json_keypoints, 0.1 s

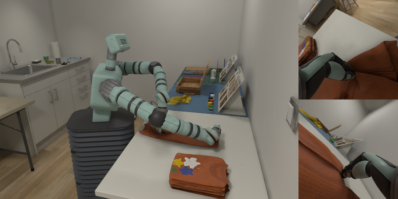R 672 -283 21, 35 45 -82, 51 64 57, 0, tips 11 38 105, 19 41 105, 3 43 106. L 347 -210 33, 9 29 -95, 27 91 31, 0, tips 13 -34 106, 19 -43 106, 5 -40 105. Base. Camera 197 -1400 690, 7 93 -35, 100 -9 -3
{"right": {"points": [629.0, -337.7, 118.9, 666.4, -289.8, 15.0, 676.6, -277.0, 26.5], "thumb": [11.3, 37.8, 104.7], "index": [18.5, 40.9, 105.1], "middle": [3.2, 43.4, 106.3]}, "left": {"points": [336.1, -245.8, 147.2, 349.2, -201.3, 36.1, 343.8, -219.6, 30.0], "thumb": [12.9, -33.5, 105.6], "index": [18.8, -43.5, 105.9], "middle": [4.9, -40.1, 105.0]}, "base": [0.0, 0.0, 0.000]}

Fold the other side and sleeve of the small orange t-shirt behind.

{"right": {"points": [629.2, -338.3, 118.5, 666.7, -290.5, 14.5, 676.9, -277.7, 26.0], "thumb": [16.1, 68.2, 88.6], "index": [14.9, 21.2, 94.5], "middle": [4.3, 30.9, 99.3]}, "left": {"points": [336.8, -246.0, 146.7, 350.0, -201.5, 35.5, 344.6, -219.7, 29.4], "thumb": [16.3, -67.0, 87.8], "index": [14.8, -21.0, 94.0], "middle": [4.4, -30.5, 98.8]}}
